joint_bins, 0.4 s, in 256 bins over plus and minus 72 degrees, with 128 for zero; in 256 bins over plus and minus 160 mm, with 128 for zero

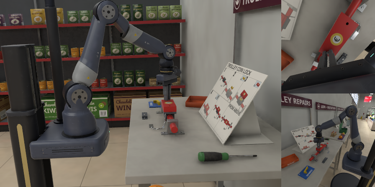R joints -21 29 89 0 62 -116, 466 154 110, 1 1 -100, -69 -73 -1, 9. Torso joints 466. Base. Camera 317 -1100 432, 1 97 -23, 100 -2 -4

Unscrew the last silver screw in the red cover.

128 128 128 129 128 92 0 128 128 128 128
